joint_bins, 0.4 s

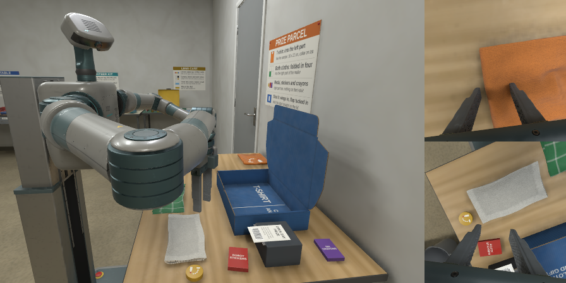R joints 86 57 -85 134 -91 92 -73, 443 -258 932, 0 0 -100, 50 86 0, 59. L joints 76 75 -97 109 -103 73 -144, 485 502 783, 0 5 -100, 0 100 5, 60. Torso joints 678. Base. Camera 386 -908 1302, 13 96 -26, 99 -13 1

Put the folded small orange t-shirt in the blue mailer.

128 128 128 128 128 128 128 117 126 127 128 127 127 127 129 119 128 128 128 128
